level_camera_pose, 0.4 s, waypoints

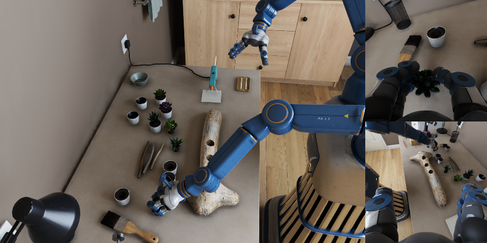R 240 693 1086, -39 59 -71, -87 1 49, 115, tips 0 -72 116, 15 70 117, -15 70 117. L -141 964 590, -84 55 -1, 11 18 98, 23, tips 0 23 116, 15 -20 116, -17 -25 119. Camera 1027, -3 69 72, 100 5 0
R560673522461559429413501549115t500500500i500500500m500500500 L465741398416555499511518598023t500500500i500500500m500500500

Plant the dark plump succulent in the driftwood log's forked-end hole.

L472717402423557528543515589008t500496498m501507498
